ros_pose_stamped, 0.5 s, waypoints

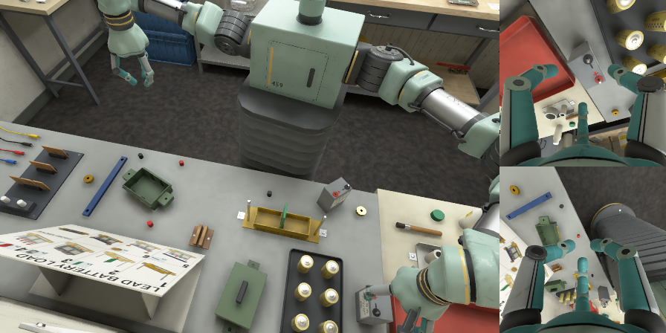R 290 -386 298, 0 0 -100, -70 71 0, 27, tips 0 -22 146, 19 11 147, -19 10 146. L 549 389 137, 0 0 -100, 22 -98 0, 84, tips 0 50 147, 43 -25 147, -44 -25 146. Base. Camera 762 124 776, -54 -20 -82, -38 92 2
right_pose: {position: {x: 0.2901, y: -0.3859, z: 0.2980}, orientation: {x: -0.380, y: 0.925, z: -0.001, w: 0.000}}
right_gripper: {position: 0.0274}
right_thumb: {thumb_x: 0.0000, thumb_y: -0.0217, thumb_z: 0.1464}
right_index: {index_x: 0.0191, index_y: 0.0109, index_z: 0.1469}
right_middle: {middle_x: -0.0187, middle_y: 0.0105, middle_z: 0.1464}
left_pose: {position: {x: 0.5492, y: 0.3894, z: 0.1370}, orientation: {x: 0.994, y: 0.110, z: -0.002, w: 0.002}}
left_gripper: {position: 0.0844}
left_thumb: {thumb_x: 0.0000, thumb_y: 0.0504, thumb_z: 0.1468}
left_index: {index_x: 0.0434, index_y: -0.0248, index_z: 0.1466}
left_middle: {middle_x: -0.0436, middle_y: -0.0252, middle_z: 0.1464}
base: {forward: 0.0000, left: 0.0000, turn_left: 0.000}

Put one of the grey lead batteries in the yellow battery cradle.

right_pose: {position: {x: 0.2900, y: -0.3858, z: 0.2981}, orientation: {x: -0.380, y: 0.925, z: 0.000, w: 0.001}}
right_thumb: {thumb_x: 0.0000, thumb_y: -0.0219, thumb_z: 0.1464}
right_index: {index_x: 0.0195, index_y: 0.0106, index_z: 0.1464}
right_middle: {middle_x: -0.0191, middle_y: 0.0106, middle_z: 0.1465}
left_pose: {position: {x: 0.5510, y: 0.3888, z: 0.0803}, orientation: {x: 0.994, y: 0.110, z: -0.001, w: -0.003}}
left_gripper: {position: 0.0851}
left_thumb: {thumb_x: 0.0000, thumb_y: 0.0498, thumb_z: 0.1469}
left_index: {index_x: 0.0430, index_y: -0.0252, index_z: 0.1467}
left_middle: {middle_x: -0.0439, middle_y: -0.0254, middle_z: 0.1464}
